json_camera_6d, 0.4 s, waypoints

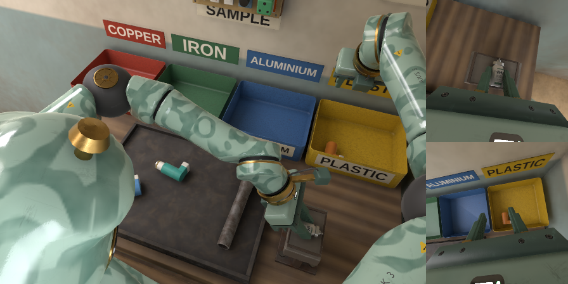R 318 -131 720, 15 18 97, 96 22 -19, 49. L 193 175 657, 54 67 50, -33 72 -61, 25. Base. Camera 711, 0 -65 -76
{"right": {"position": [0.318, -0.131, 0.720], "rotation": [0.246, -0.959, 0.137, 0.957, 0.219, -0.191], "gripper": 0.049}, "left": {"position": [0.193, 0.175, 0.657], "rotation": [0.773, -0.162, -0.614, -0.330, 0.723, -0.607], "gripper": 0.025}, "base": [0.000, 0.000, 0.000]}

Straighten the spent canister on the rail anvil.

{"right": {"position": [0.318, -0.131, 0.720], "rotation": [0.247, -0.959, 0.137, 0.957, 0.219, -0.191], "gripper": 0.049}, "left": {"position": [0.193, 0.176, 0.658], "rotation": [0.775, -0.161, -0.611, -0.329, 0.723, -0.608], "gripper": 0.040}, "base": [0.000, 0.000, 0.000]}
